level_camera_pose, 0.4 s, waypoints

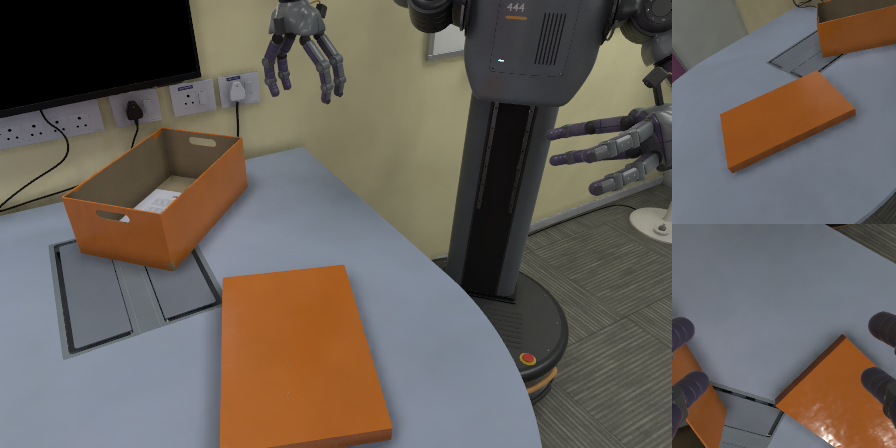R -66 371 1071, 11 99 -3, 81 -10 -58, 121, tips 22 -72 176, 22 69 176, -22 69 176, -22 -68 176. L 338 352 696, -94 34 6, 17 30 94, 151, tips 22 115 156, 22 -115 159, -22 -115 159, -22 115 159. Camera 716, 0 56 83, 100 0 0
R484593518511599497581490442121t500500500i500500500m500500500r500500500 L584588424406534506517530594151t500500500i500500500m500500500r500500500

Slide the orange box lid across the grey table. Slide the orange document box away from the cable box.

R469601511522596485537477410093t500512500i500482500m500482500r500518500 L564602423407535500509524597151i500499499m500499499r500501499
